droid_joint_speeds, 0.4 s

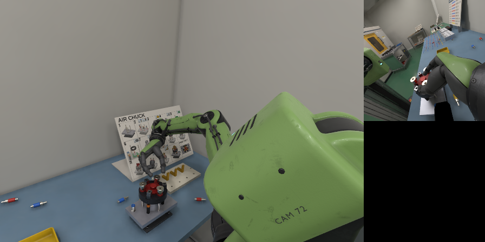R joints -37 112 65 105 125, 343 -424 167, -63 60 -50, 69 72 0, 19, tips 15 23 124, 15 71 125, 6 43 74, -10 40 66. Torso joints 577. Base. Camera 146 172 601, 19 -92 -35, -97 -24 9

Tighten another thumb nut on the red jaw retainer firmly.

[-0.05, -0.06, 0.02, -0.11, -0.02, 0.80, 0.000, 0.000, 0.000, 0.000, 0.000, 0.000, 0.000, 0.000, 0.000, 0.000, 0.000, 0.000, 0.000, 0.000, 0.000, 0.000]
